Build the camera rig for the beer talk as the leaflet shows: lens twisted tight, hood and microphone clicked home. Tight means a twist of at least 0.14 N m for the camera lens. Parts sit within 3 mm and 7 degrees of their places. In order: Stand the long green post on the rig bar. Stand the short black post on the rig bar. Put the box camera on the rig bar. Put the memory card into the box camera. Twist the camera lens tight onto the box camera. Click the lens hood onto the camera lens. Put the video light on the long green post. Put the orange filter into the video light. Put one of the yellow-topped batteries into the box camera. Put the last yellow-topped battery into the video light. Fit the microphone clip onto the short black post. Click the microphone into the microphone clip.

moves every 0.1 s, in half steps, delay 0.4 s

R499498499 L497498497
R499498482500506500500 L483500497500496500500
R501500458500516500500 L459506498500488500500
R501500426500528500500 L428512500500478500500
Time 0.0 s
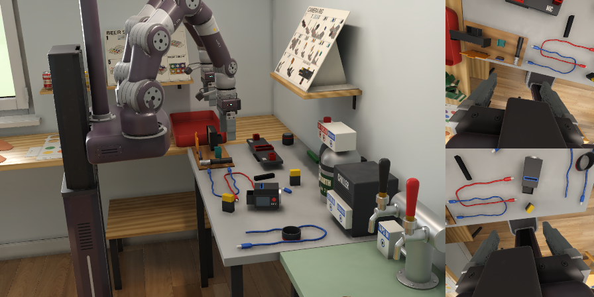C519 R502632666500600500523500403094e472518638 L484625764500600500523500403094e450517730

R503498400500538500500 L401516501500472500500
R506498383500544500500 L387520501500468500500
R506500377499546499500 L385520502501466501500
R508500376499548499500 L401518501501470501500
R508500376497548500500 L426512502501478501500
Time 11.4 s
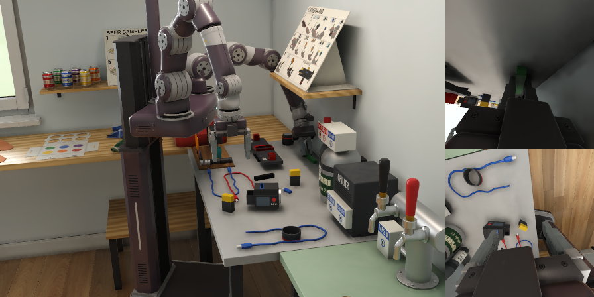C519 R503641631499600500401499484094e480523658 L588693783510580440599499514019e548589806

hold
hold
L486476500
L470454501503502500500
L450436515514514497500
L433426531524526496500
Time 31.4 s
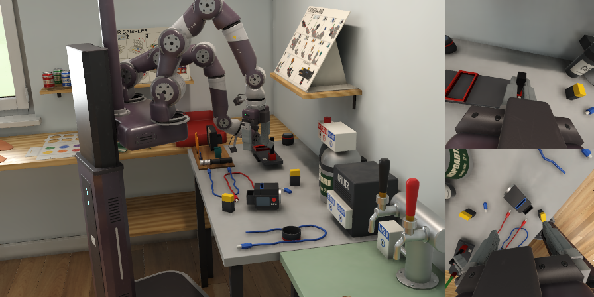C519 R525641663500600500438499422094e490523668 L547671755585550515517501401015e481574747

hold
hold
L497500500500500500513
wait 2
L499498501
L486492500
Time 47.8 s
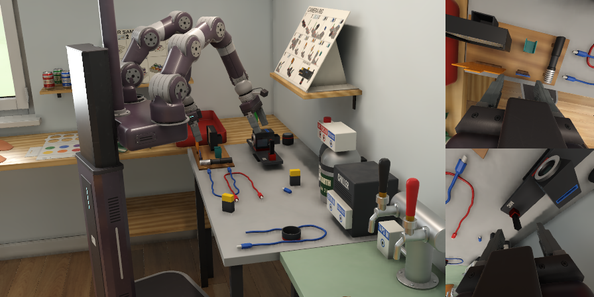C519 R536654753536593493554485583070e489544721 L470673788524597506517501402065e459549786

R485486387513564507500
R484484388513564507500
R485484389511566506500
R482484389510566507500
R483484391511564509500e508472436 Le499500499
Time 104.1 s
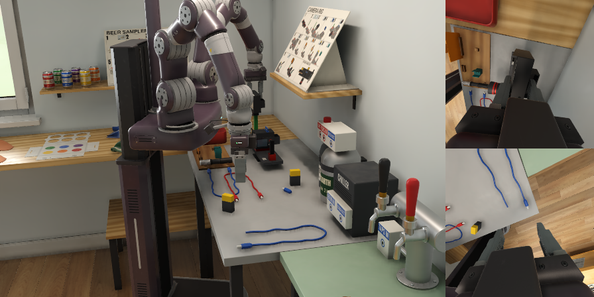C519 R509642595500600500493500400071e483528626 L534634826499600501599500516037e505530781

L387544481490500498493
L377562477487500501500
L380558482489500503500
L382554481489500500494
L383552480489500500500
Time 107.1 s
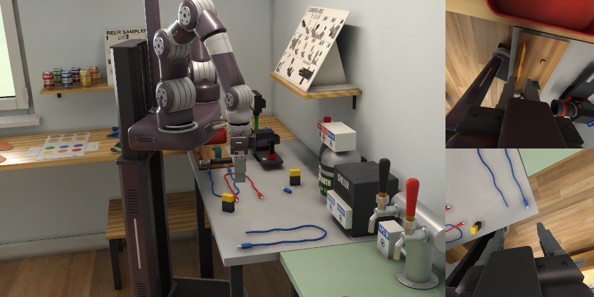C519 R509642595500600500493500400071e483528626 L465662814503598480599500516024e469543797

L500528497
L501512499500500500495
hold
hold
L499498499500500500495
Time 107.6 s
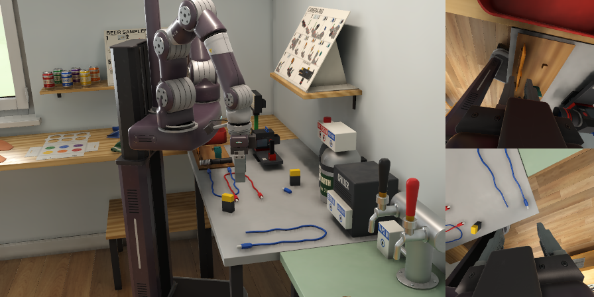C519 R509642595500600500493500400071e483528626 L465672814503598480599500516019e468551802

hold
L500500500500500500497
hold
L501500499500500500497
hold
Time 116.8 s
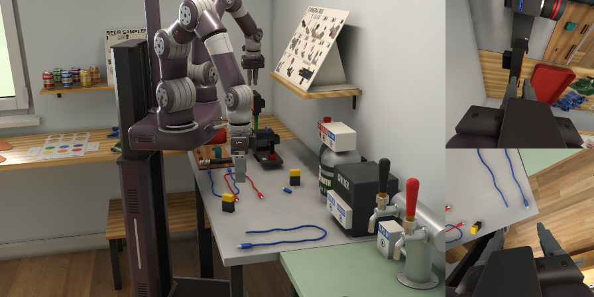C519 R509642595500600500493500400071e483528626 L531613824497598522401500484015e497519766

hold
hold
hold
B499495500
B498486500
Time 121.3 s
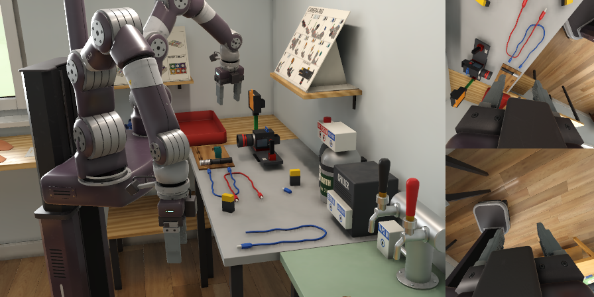C519 R472642490500600500493500400071e445528520 L505612705492597525419508442059e465519655

L549534473514440486500
L549534475514440483500
L547536480516442482500
L547538482517442480500
L547540485519442479500
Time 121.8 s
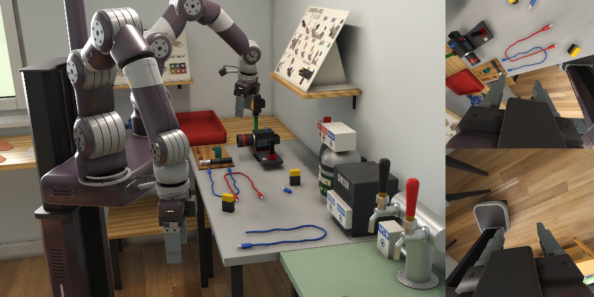C519 R472642490500600500493500400071e445528520 L518620695487594530464524410059e478525654

L547540488520444478500
L547542491520444475500
L548544495520446472500
L550546499522448471500
L549546502522448471500
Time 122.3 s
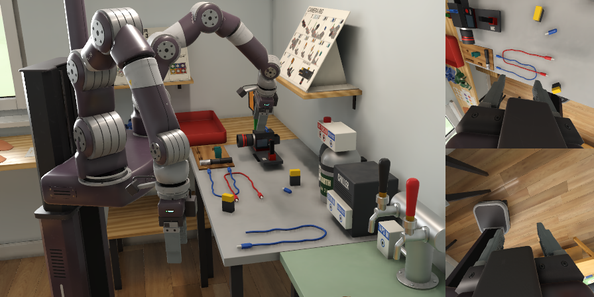C519 R472642490500600500493500400071e445528520 L533632690484591539525542413059e492535652

L545548506522448468500
L546550511522450465500
L546552516522452462500
L546552522520454461500
L545554529521456458500
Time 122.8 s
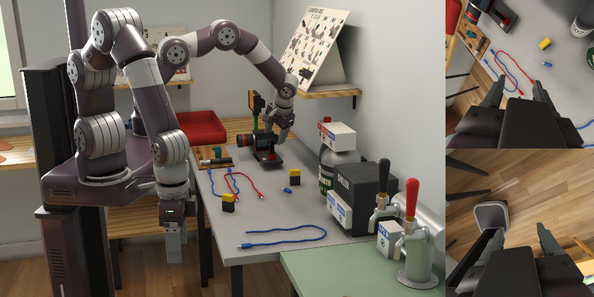C519 R472642489500600500493500400071e445528520 L546645690485586549573543447059e504550650

L543556539519458456500
L537556550518462458500
L533554557515468461500
L519550546510482473500
L505544531
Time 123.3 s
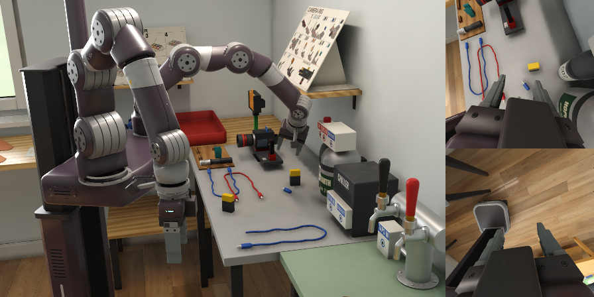C519 R472642489500600500493500400071e445528520 L558658695490581558597522487059e512569651

L498526516
hold
hold
hold
hold
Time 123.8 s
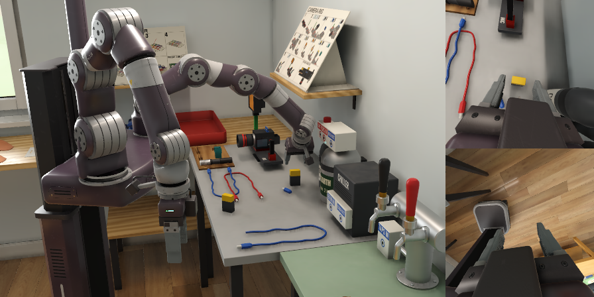C519 R472642490500600500493500400071e445528520 L563672706496577564600500507059e514584655

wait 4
L497496500
hold
hold
L497498500
hold
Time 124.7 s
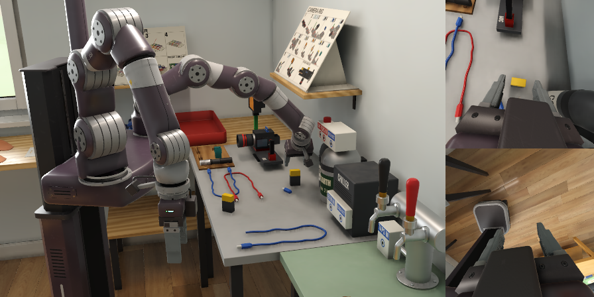C519 R472642490500600500493500400071e445528520 L563672706496576564600500506059e514583655

L499502501500498500500
L498518510
L497536517
L498542518500500500500
L498540516500500500495
L498526510
L499510504500500500495
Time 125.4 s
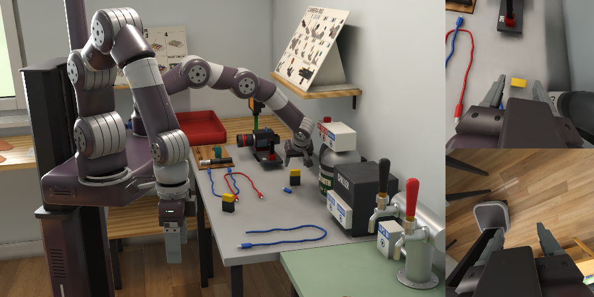C519 R472642489500600500493500400071e445528520 L563675707495576564600500507059e515588656

hold
L497498500
L497498500501500499495
hold
L500496500499500499495
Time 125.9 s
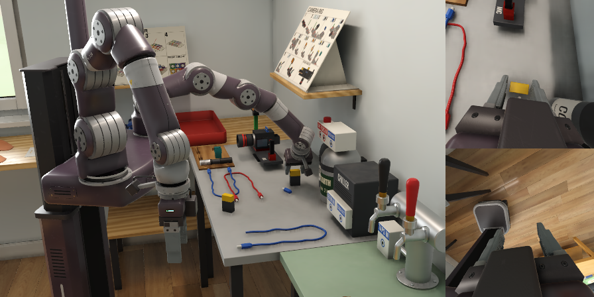C519 R472642490500600500493500400071e445528520 L563682710495577564600501508049e515594658

hold
L497498500500500500495
hold
L499500499500500500495
hold
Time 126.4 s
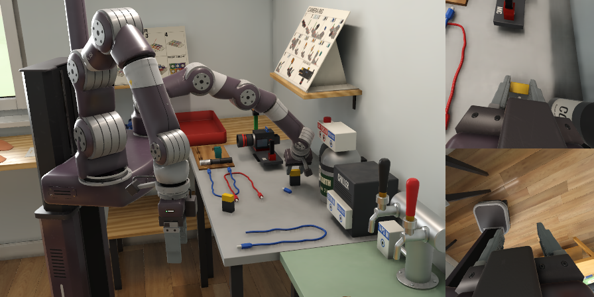C519 R472642490500600500493500400071e445528520 L563682710495577564600500508039e515594658

hold
L496476499
L492452491497502500500
L472438466487512504500
L447440437479522507500
L431442420473526509500
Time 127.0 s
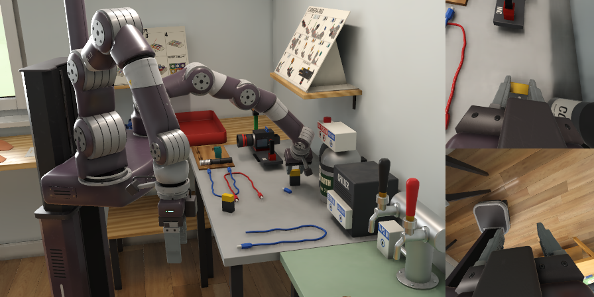C519 R472642490499600500493500400071e445528520 L563681710495576564600500508037e515592658

L425446411472526511500
L425448408469526511500
L422450408469528511500
L421450410469528511500
L422450408469528511500
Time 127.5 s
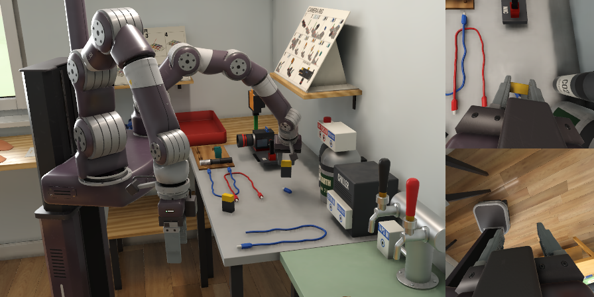C519 R471642490499600500493500400071e445528520 L550666694502587550599504488037e505563653

L422448408469528511500
L422448408469528511500
L424450412469528511500
L429452418472528511500
L445462434477522508500
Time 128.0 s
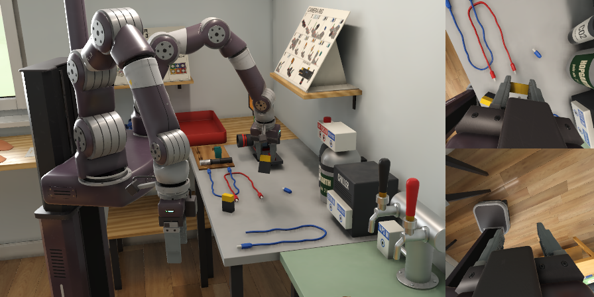C519 R472642489499600500493500400071e445528520 L528651667504598521591505459037e490539648

L460474453483514505500
L478486474490508504500
hold
hold
hold
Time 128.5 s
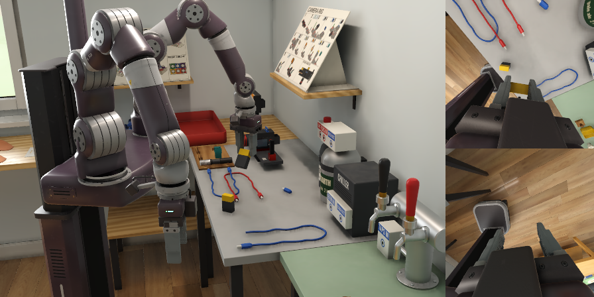C519 R471642489500600500493500400071e445528520 L514642650501600502582500442037e477526643

hold
hold
B499502500
B497508500
L497498503 B494516500
B491525500
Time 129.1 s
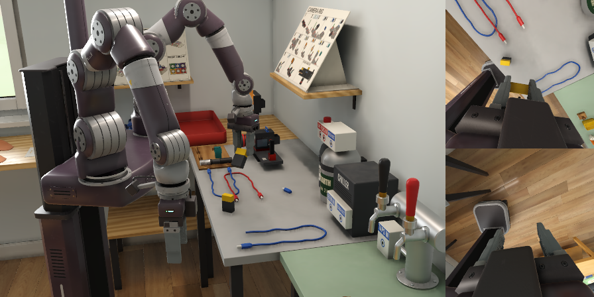C519 R472642489500600500493500400071e445528520 L514642649500600500581500441037e477526643

B488534500
B485542500
B483548500
B481553501
B479558501
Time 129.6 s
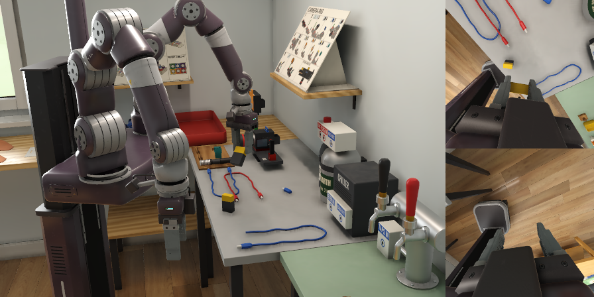C519 R470643500500600500493500400071e444527531 L512641659500600500581500441037e475526654

B478562500
B477565500
B476566500
B476566500
B477565500
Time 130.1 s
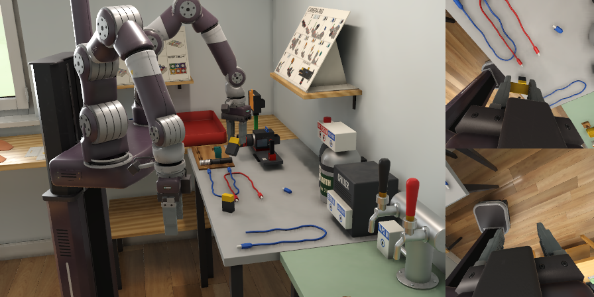C519 R466643531500600500493500400071e439528562 L507641690500600500581500441037e470526685

B477563501
B478559501
B480555500
B482550500
B485543500
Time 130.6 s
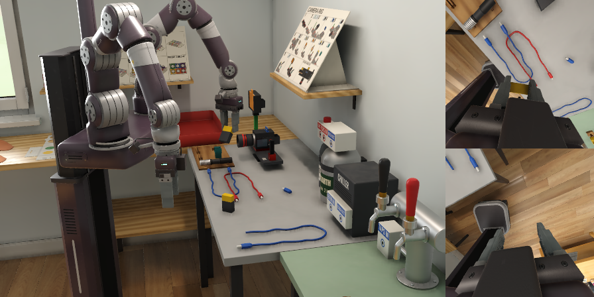C519 R460642568500600500493500400071e434528599 L502641728500600500581500441037e465526722

B487536500
B490528500
B493520500
B496511500
hold
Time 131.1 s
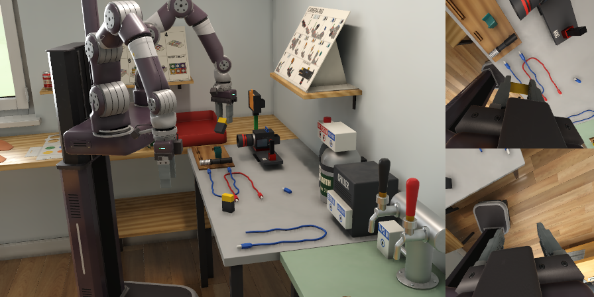C519 R456642595500600500493500400071e430528626 L498642755500600500581500441037e461526748

hold
hold
hold
hold
L500488511503508492500
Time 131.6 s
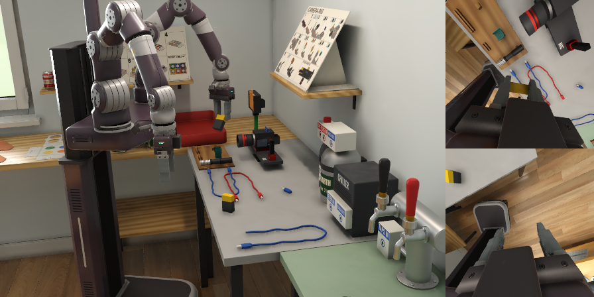C519 R455642601500600500493500400071e429528631 L497641761500600500581500441037e460526754

L507474519507516482500
L526468530513526473500
L549470542518532466500
L573478549519538462500
L587486550519538462500
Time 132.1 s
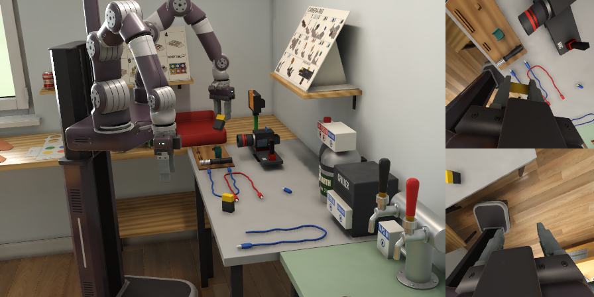C519 R455642601499600500493500400071e429528631 L498639762506600502577497436037e456524754

L577494542516530471500
L556500532513520482500
L546502525509516486500
L542504523509516486500
L548506526507516485500
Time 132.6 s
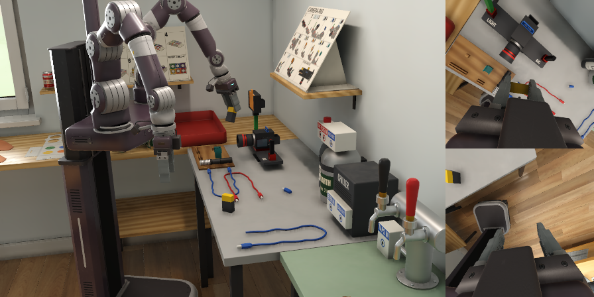C519 R455642601500600500493500400071e429528631 L514635773536593510553489416037e456524757

L570518535509520483500
Re499500501 L593530544513524482500e573546541
L602540548516524482500e576562541
L601544550514522483500e569572539
L591548543512518486500e560576534
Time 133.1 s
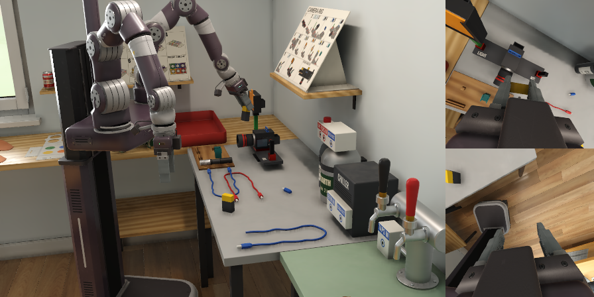C519 R455642601500600500493500400071e429528631 L530637781551585512536491407037e467529763

L577544537510512490500e549568528
L549542522506506494500e536556518
L521536510503502497500e524540510
L506520503
hold
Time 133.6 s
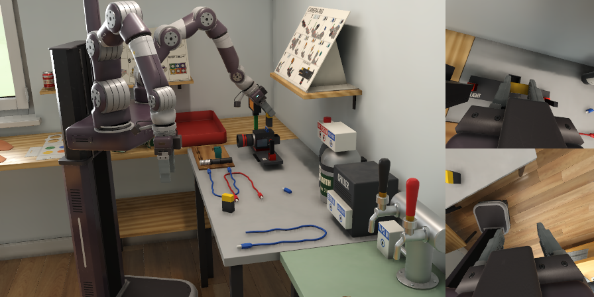C519 R456642601500600500493500400071e429528632 L554648792562578510518498402037e485546772

hold
hold
hold
hold
L497498500
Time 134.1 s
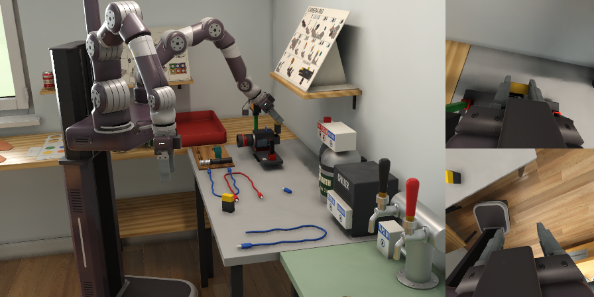C519 R455642601500600500493500400071e428528632 L559654794564576511516500401037e488552774

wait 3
L492502497
L487506496499500501500
L487508496
L490506498
L494506500
L497504500
L499504499
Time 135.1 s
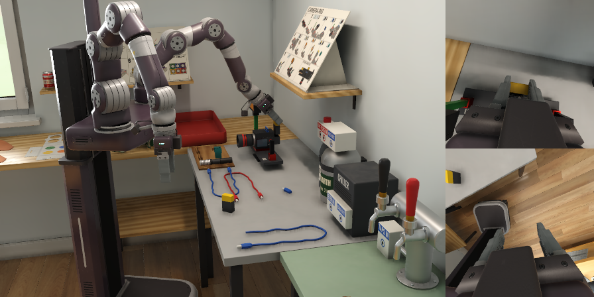C519 R455642601500600500493500400071e429528632 L557656793563577510516500401037e488552774

L499508499
L499516501
L499524501
L499530501
L497530500
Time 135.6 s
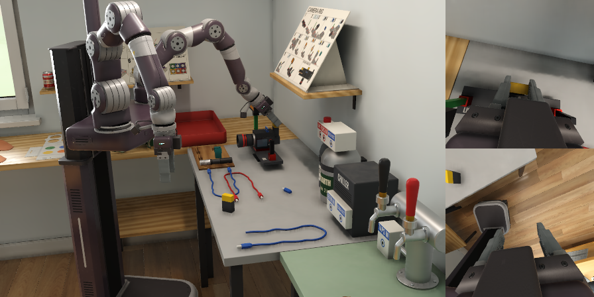C519 R455642601500600500493500400071e429528632 L557658793563577510516500401037e489554774

L497518500
hold
hold
hold
hold
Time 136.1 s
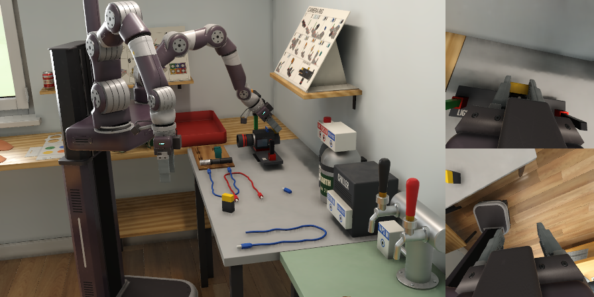C519 R455642601500600500493500400071e429528632 L557665793563577511516500401037e491559775

hold
hold
L499502499499500501513
hold
hold
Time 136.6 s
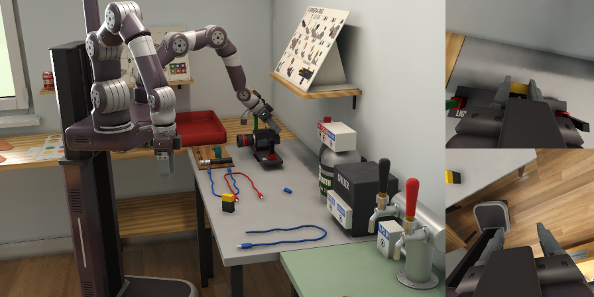C519 R455642601500600500493500400071e429528632 L557665793564576511516500401037e491559775

L497496500
L494488500
L487468498
L478454488504502501500
L468452464511510509500
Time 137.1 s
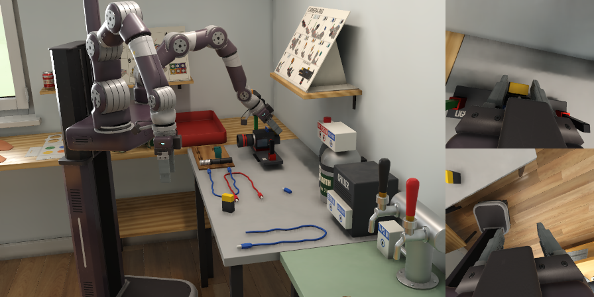C519 R455642601500600500493500400071e429528632 L557666793563577510516499401050e491560775

L460466433520522514510
L454488403527536519500
L452506382527546522500
L451512372522554520500
L450512370517558517500
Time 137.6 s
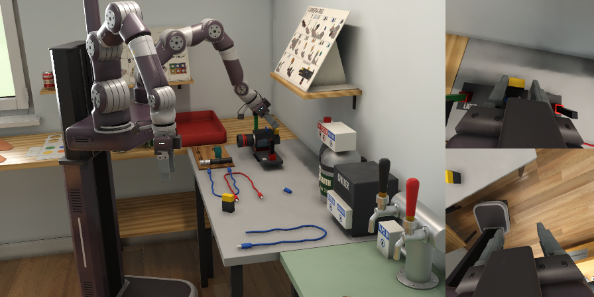C519 R455642601500600500493500400071e429528632 L551656786560579511508508401060e486549769

L448512372514560517500
L448510372514560517500
L451510372514562517500
L451512372514564514500
L451512375514566514500
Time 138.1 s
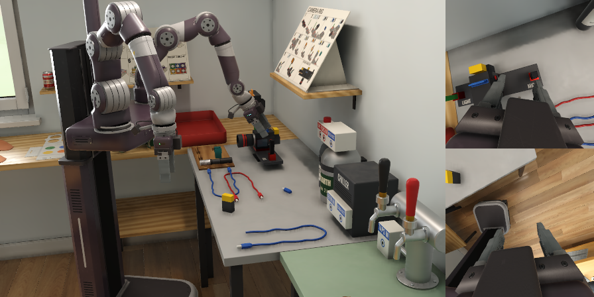C519 R455642601499600500493500400071e429528632 L538659753549587502459525412060e484544751

L450510376513564513500
L450510379514564512500
L450510379515564510500
L451510378514564509500
L448510375513564510500
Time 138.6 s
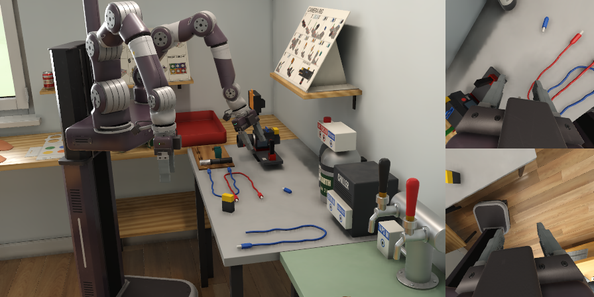C519 R455642601499600500493500400071e429528632 L527661723536593491419527448060e481544733

L444510373510564510500
L444512373501562516500
L444510373487556527500
L443508372473550535500
L444506373465544536500
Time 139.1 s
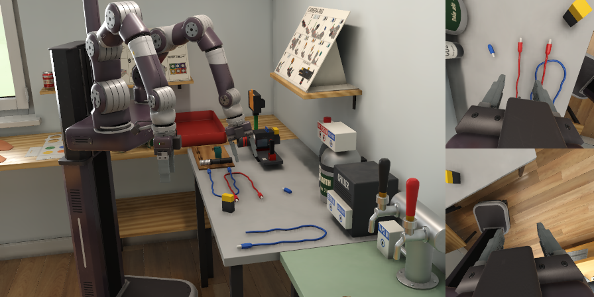C519 R455642601500600500493500400071e429528632 L514665689519597487403520511060e477547714

L452510390468538531500
L469528430480524519500
L484534469487510510500
L493520490
hold
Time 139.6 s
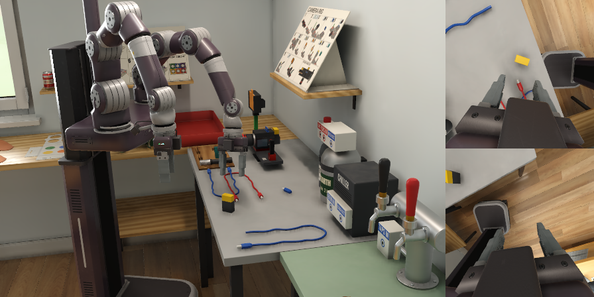C519 R455642601500600500493500400071e429528632 L500668656484593468413502550060e477560704

hold
hold
hold
hold
hold
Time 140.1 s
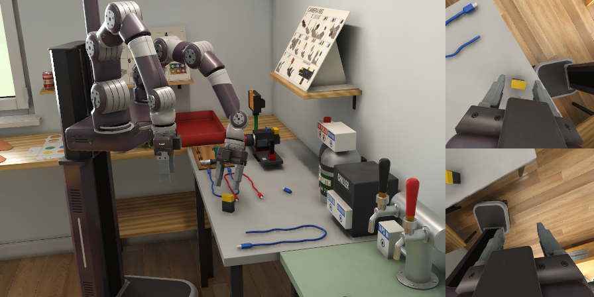C519 R455642601500600500493500400071e428528632 L499672652478591464416501554060e478567702

hold
L497520500
L497542500
L497550500499498501500
L499544501499498501495
L497528503
L500512503
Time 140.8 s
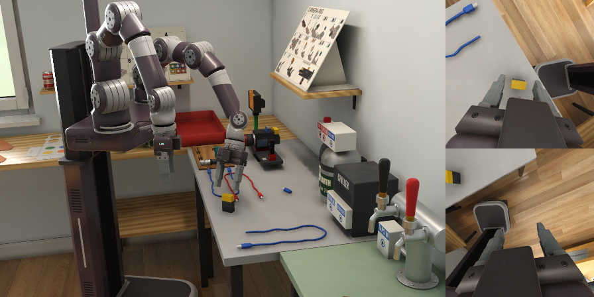C519 R455642601500600500493500400071e428528632 L498676651478590464416501554060e479571701

L499502501500500497495
L499500501
L499498501500500500497
L500498503500500500495
L500498503500500500495
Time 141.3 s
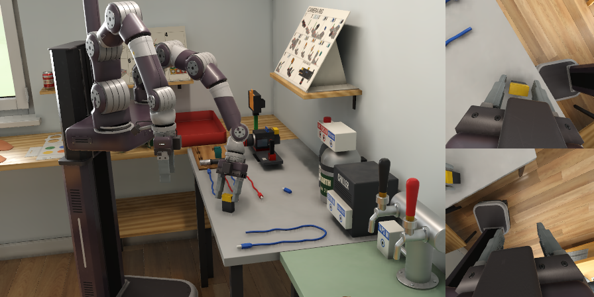C519 R455642600500600500493500400071e428528632 L498684651478590463415501553050e480577700

L499498501500500500495
L499498501500500500495
L497498503500500500495
L497498503500500500495
hold
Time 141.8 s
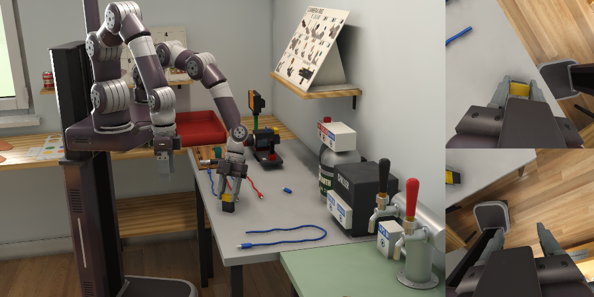C519 R455642600500600500493500400071e429528632 L498684651478590463415501553040e480577700

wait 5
L500498503
hold
hold
hold
L499476504
L501450510500498500500
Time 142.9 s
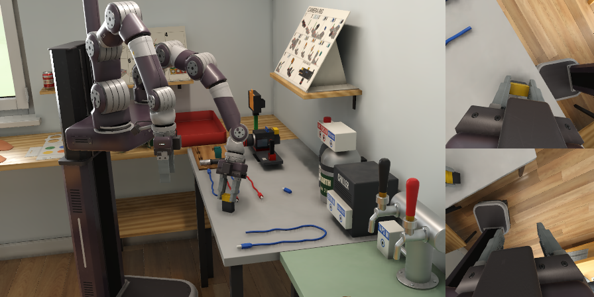C519 R455642600500600500493500400071e428528632 L498684651478590463415501553037e480577700

L508426534500484500500
L516412560499470501500
L521404580499462501500
L525404590501458501500
L527406594501456501500
L527408597501456501500
